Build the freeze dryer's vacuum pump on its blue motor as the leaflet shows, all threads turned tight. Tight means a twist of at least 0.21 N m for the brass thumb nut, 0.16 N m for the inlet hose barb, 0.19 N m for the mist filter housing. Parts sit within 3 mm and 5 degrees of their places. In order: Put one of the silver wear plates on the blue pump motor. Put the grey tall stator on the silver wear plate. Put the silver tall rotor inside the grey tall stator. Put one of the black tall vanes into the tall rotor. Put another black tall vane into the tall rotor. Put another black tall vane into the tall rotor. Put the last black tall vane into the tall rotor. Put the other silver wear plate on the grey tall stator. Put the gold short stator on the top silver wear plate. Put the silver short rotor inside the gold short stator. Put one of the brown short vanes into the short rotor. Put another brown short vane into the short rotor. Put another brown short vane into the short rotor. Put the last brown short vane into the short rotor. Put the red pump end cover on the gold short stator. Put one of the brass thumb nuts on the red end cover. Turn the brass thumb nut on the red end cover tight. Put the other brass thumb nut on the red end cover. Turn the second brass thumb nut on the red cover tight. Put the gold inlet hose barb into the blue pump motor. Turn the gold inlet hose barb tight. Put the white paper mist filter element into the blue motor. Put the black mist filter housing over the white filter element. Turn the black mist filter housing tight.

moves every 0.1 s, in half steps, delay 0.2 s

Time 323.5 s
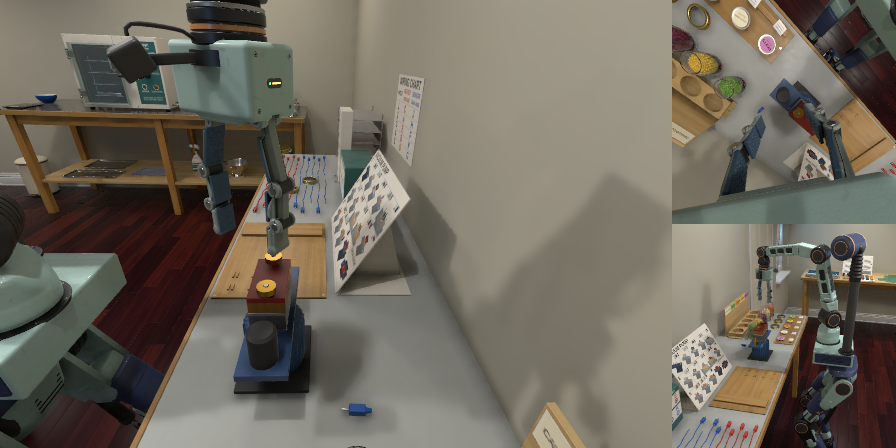C528 R477543329499600500413499550070e393469348

done
